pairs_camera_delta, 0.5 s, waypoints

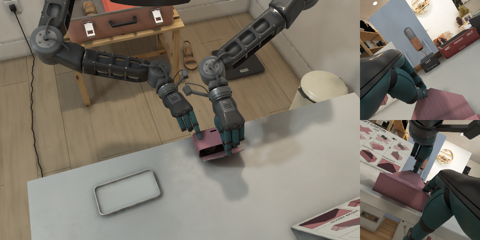R 44 37 1067, 39 88 27, 24 19 -95, 68, tips 15 -9 124, 15 105 124, 6 44 74, -10 40 66. L 134 80 937, 15 92 37, -27 -32 91, 0, tips 17 -39 124, 19 -52 126, 6 -44 65, -10 -41 58. Base. Camera 1723, 1 -61 -80

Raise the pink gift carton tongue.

R: position x=-1 y=+5 z=+10 rotation rx=+1.9 ry=-0.6 rz=+0.6 grip=-15 thumb thumb_x=+0 thumb_y=+0 thumb_z=+0 index index_x=-1 index_y=-14 index_z=+3 middle middle_x=+0 middle_y=-1 middle_z=-1 ring ring_x=+0 ring_y=+0 ring_z=+0 | L: position x=-1 y=+0 z=+2 rotation rx=+0.2 ry=+0.2 rz=-0.2 grip=+6 thumb thumb_x=-1 thumb_y=+6 thumb_z=+0 index index_x=-3 index_y=-10 index_z=-1 middle middle_x=+0 middle_y=+0 middle_z=+7 ring ring_x=+0 ring_y=+0 ring_z=+6 | base forward=+0 left=+0 turn_left=+0.0
